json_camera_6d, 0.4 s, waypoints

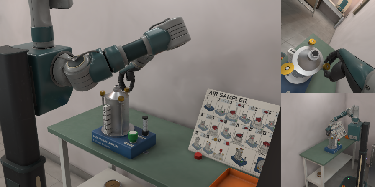R -64 -25 1536, 0 93 36, -75 -23 61, 23, tips 12 29 123, 26 65 125, 6 68 126, -10 43 56, -22 42 51. Base. Camera 772, -1 -94 -35
{"arm": {"position": [-0.064, -0.025, 1.536], "rotation": [-0.656, 0.270, -0.705, -0.755, -0.235, 0.613], "gripper": 0.023, "thumb": [0.012, 0.029, 0.123], "index": [0.026, 0.065, 0.125], "middle": [0.006, 0.068, 0.126], "ring": [-0.010, 0.043, 0.056], "little": [-0.022, 0.042, 0.051]}, "base": [0.000, 0.000, 0.000]}

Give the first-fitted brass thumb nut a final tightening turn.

{"arm": {"position": [-0.046, -0.052, 1.514], "rotation": [-0.660, 0.271, -0.701, -0.752, -0.235, 0.616], "gripper": 0.044, "thumb": [0.014, 0.016, 0.124], "index": [0.024, 0.079, 0.125], "middle": [0.006, 0.078, 0.126], "ring": [-0.010, 0.041, 0.062], "little": [-0.021, 0.040, 0.056]}, "base": [0.000, 0.000, 0.000]}
